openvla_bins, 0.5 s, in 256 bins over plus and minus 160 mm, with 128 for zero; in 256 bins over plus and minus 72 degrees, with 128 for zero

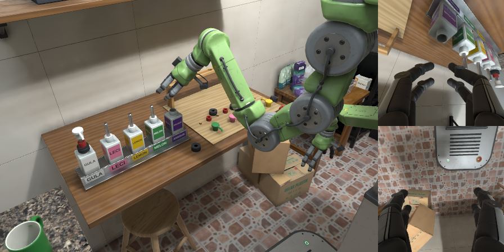R 582 154 1251, 4 81 58, -85 33 -41, 126, tips 18 -74 147, 18 74 147, -18 74 147, -18 -74 147. L -83 -125 974, -62 47 63, -29 60 -74, 27, tips 18 21 147, 18 -21 147, -18 -22 147, -18 22 147. Base. Camera 1584, -3 -81 -58

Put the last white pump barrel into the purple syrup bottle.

128 128 128 128 128 128 255 128 128 128 128 128 128 128 128 128 128 128 128 181 75 190 127 146 142 55 128 128 128 128 128 128 128 128 128 128 128 128 128 128 128
